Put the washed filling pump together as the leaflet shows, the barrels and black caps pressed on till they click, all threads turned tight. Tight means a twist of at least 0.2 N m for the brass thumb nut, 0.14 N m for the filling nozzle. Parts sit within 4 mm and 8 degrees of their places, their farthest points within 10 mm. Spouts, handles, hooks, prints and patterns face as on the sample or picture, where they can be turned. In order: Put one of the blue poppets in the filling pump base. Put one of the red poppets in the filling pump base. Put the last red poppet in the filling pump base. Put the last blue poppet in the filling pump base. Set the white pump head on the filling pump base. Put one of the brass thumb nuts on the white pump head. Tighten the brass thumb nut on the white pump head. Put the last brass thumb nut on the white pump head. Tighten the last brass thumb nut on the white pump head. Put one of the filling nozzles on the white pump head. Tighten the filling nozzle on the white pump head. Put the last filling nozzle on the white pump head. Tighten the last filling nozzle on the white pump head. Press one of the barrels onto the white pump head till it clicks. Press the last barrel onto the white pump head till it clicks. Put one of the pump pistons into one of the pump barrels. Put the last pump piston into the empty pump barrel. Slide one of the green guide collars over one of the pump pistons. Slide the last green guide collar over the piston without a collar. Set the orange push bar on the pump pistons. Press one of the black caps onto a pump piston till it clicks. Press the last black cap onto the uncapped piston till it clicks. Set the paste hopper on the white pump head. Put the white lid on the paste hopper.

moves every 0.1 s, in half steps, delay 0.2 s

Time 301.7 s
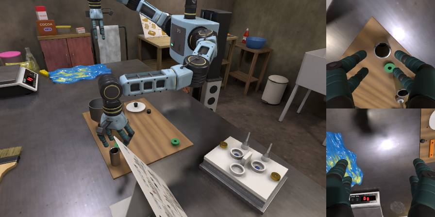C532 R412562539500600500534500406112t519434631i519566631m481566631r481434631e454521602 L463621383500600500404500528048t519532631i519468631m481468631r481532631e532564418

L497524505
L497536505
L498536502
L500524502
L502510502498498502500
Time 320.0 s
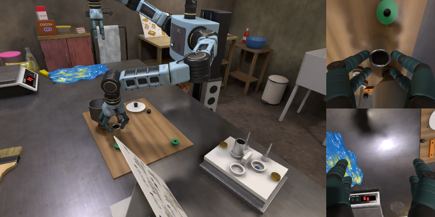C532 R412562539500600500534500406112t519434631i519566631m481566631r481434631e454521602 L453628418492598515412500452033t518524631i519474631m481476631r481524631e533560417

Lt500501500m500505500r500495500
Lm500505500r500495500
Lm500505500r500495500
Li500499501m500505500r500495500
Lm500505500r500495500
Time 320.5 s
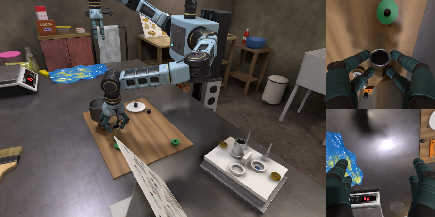C532 R412562539500600500534500406112t519434631i519566631m481566631r481434631e454521602 L453628418491598515412500452034t518524631i519474630m481483631r481517631e533560417

Lm500505500r500495500
Lm500505500r500495500
Lm500505500r500495500
Lm500505500r500495500
Lm500505500r500495500
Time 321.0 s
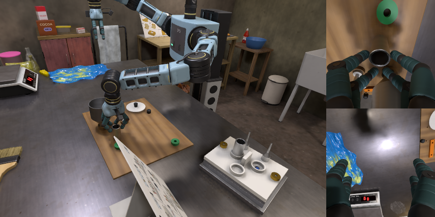C532 R412562539500600500534500406112t519434631i519566631m481566631r481434631e454521602 L453628418492598515412500452036t518524631i519473631m481490631r481510631e533560417

Lt500492498i500512497m500509496r500491496
Lt500479492i500531488m500526483r500474483
Lt500497499i500504499m500505498r500495498
Lt500486495i500523492m500522488r500479488
Lt500475488i500539479m500535473r500465473
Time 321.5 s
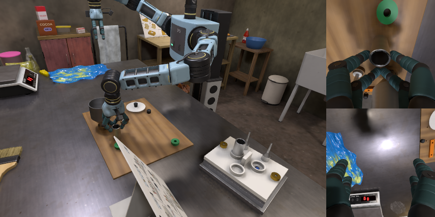C532 R412562539500600500534500406112t519434631i519566631m481566631r481434631e454521602 L453628418492598516412500452030t518521630i519475631m481495631r481505630e533560417

Lt500469484i500547471m500542463r500458463
Lm500541463r500459463
L502492502t500471485i500546470
L502486502
L502478502
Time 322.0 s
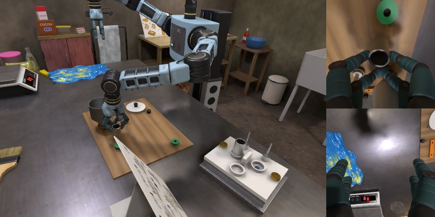C532 R412562539500600500534500406112t519434631i519566631m481566631r481434631e454521602 L453628418492598516412500452028t518520629i519476631m481496630r481505630e533560417

L502476502
L502480502
hold
hold
hold
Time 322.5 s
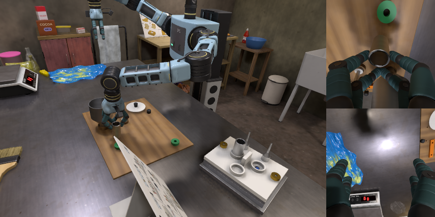C532 R412562539500600500534500406112t519434631i519566631m481566631r481434631e454521602 L453624418491598515412500452028t518520629i519476631m481496630r481505630e534559417

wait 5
L514476498
L531454490
L560440480
L589440470
L608448463502502498500
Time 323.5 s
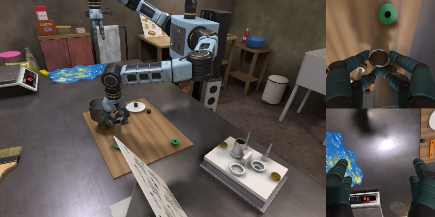C532 R412562539500600500534500406112t519434631i519566631m481566631r481434631e454521602 L456619416491598515412500452028t518520629i519476631m481496630r481505630e539557415

L617458458
L619468458
L621472457
L621474457
L623474457t500472486
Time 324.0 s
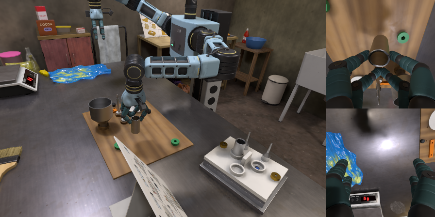C532 R412562539500600500534500406112t519434631i519566631m481566631r481434631e454521602 L483609406492598516412500452028t518520629i519476631m481496630r481505630e562554414

L621472457
L622474459
L621474457499502496500e575502530
L621474457e567504531
L623474457e563504534
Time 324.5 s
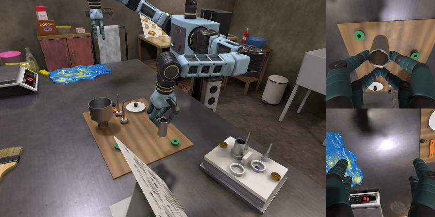C532 R412562539500600500534500406112t519434631i519566631m481566631r481434631e454521602 L509603396492598516412501453028t518520629i519476631m481496630r481505630e583553420

L624474459e557502535
L624474459502500498500e549504534
L621472457e541504531
L621474457e536494527
Re500496498 L621476457500502498500e532472528
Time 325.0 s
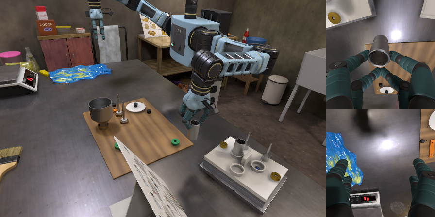C532 R412562539500600500534500406112t519434631i519566631m481566631r481434631e454521602 L534598388493598517412502453028t518520629i519476631m481496630r481505630e596555429

L623478457e528462526
L623482457499502496500e519454522
L623490457e512464516
L621504457e508480511
L614530460
